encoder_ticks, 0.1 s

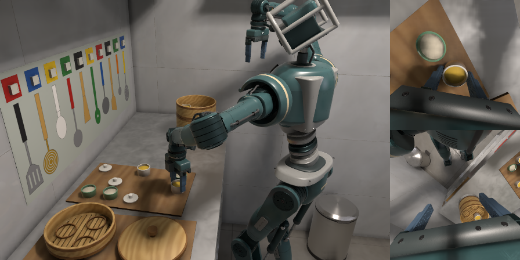R joints 146 30 -95 107 -37 98 -101, 277 -79 451, 0 0 -100, 0 100 0, 110. L joints 74 99 -104 125 -106 65 -72, 263 424 35, -1 0 -100, -98 20 1, 55. Torso joints 449. Base. Camera -447 1100 711, 62 -67 -41, -73 -68 1
3706,2388,967,3268,1627,3159,898,110,2890,3171,866,3467,846,2789,1227,55,449,0,0,2048

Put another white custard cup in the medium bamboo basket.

3705,2388,967,3267,1627,3159,897,110,2889,3166,865,3465,843,2788,1231,47,449,0,0,2048
